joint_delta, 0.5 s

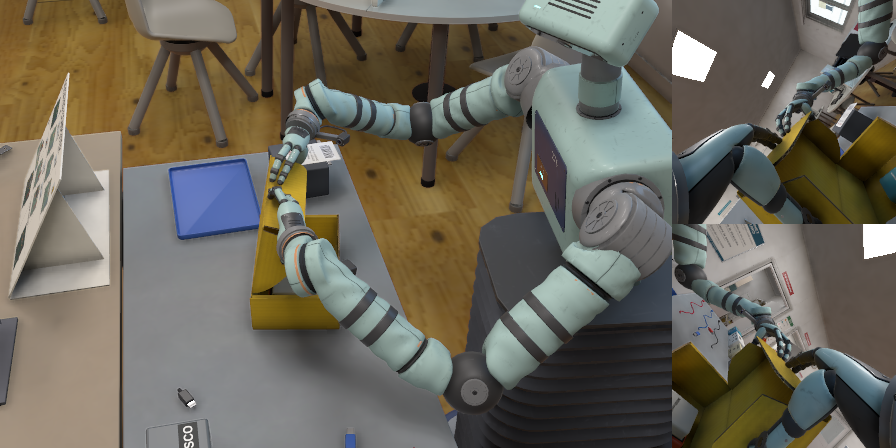R joints 42 38 -11 99 114 -63 -35, 557 -108 191, 36 58 -73, 15 73 66, 81, tips 11 -13 101, 18 92 102, 3 95 102. L joints 48 25 -14 93 106 -68 -33, 563 22 191, 30 -61 -73, -8 74 -66, 81, tips 13 16 100, 17 -93 102, 3 -95 102. Torso joints 222. Base. Camera 536 1090 1025, -5 -79 -61, -100 6 0

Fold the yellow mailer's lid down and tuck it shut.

R497494501497503504496500t501500500i501500500m500498501 L499495498498497504499500t502498501i501500500m501504501 B500500500
